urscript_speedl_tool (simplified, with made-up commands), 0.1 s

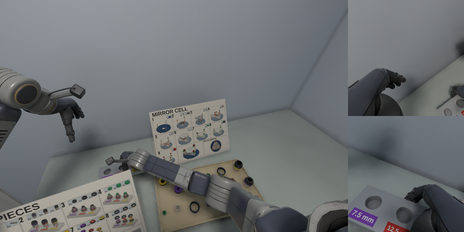R -248 671 416, -37 92 -12, -31 0 95, 73, tips 14 4 125, 23 92 126, 5 92 125, -10 42 56, -22 41 51. L -331 352 380, 0 100 0, 24 0 -97, 96, tips 15 12 123, 21 -106 124, 4 -106 125, -13 -107 122, -28 -104 102. Base. Camera 716, 0 63 78, 100 0 0

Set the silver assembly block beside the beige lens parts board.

right: speedl(in_tool([0.000, 0.000, 0.000, 0.00, 0.00, 0.00]), a=5)
right: rq_move(100)
right: set_thumb([0.000, 0.000, 0.000])
right: set_index([0.000, 0.000, 0.000])
right: set_middle([0.000, 0.000, 0.000])
right: set_ring([0.000, 0.000, 0.000])
right: set_little([-0.004, 0.010, -0.004])
left: speedl(in_tool([0.000, 0.000, 0.000, 0.00, 0.00, 0.00]), a=5)
left: rq_move(0)
left: set_thumb([0.000, 0.000, 0.000])
left: set_index([0.000, 0.000, 0.000])
left: set_middle([0.000, 0.000, 0.000])
left: set_ring([0.000, 0.000, 0.000])
left: set_little([0.000, 0.000, 0.000])
set_base([0.000, 0.000, 0.00])
